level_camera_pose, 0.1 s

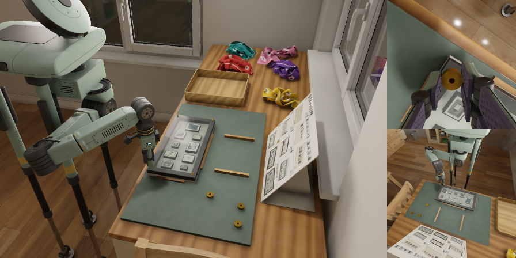R -188 840 940, 0 100 0, -31 0 95, 23. Base. Camera 922, -1 59 81, 100 2 0
R453710485500600500469500595023 B500500500

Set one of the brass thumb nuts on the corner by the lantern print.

R453712485500600500467500594014
